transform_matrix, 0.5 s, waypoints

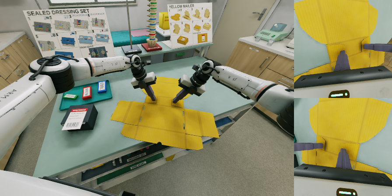R 615 -54 26, 2 42 -91, 3 -91 -42, 0. L 609 75 23, 3 -42 -91, 2 -91 42, 0. Base. Camera 148 17 500, 68 15 -71, 21 -98 0
right matrix: 0.999 0.027 0.023 0.615 0.015 -0.908 0.418 -0.054 0.032 -0.417 -0.908 0.026; gripper: 0.000
left matrix: 0.999 0.024 0.031 0.609 0.034 -0.905 -0.424 0.075 0.018 0.424 -0.905 0.023; gripper: 0.000
base: 0.000 0.000 0.000

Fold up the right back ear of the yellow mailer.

right matrix: 0.999 0.026 0.022 0.609 0.015 -0.908 0.419 -0.066 0.031 -0.419 -0.908 0.086; gripper: 0.040
left matrix: 0.999 0.020 0.034 0.600 0.032 -0.907 -0.421 0.093 0.022 0.422 -0.906 0.087
